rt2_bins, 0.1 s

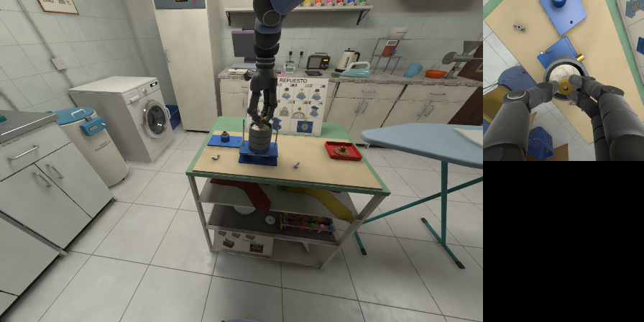R 739 -5 196, 0 -1 -100, 78 -63 0, 13, tips 0 -18 177, 15 19 178, -15 16 178. Base. Camera 140 7 465, 77 8 -63, 11 -99 0

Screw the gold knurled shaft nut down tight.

0 128 128 128 128 128 87 255 128 129 127 128 127 127 128 126 127 128 128 128
